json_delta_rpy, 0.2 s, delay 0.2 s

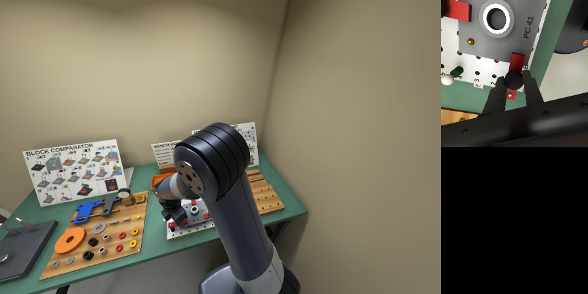R 367 230 64, 0 0 -100, -87 -49 0, 27. Base. Camera 24 133 706, 76 -20 -61, -25 -97 0

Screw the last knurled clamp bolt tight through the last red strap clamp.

{"arm": {"position": {"x": 0.4, "y": 0.2, "z": 0.0}, "rotation": {"roll": 0.2, "pitch": 0.4, "yaw": -25.6}, "grip": 0.00}}
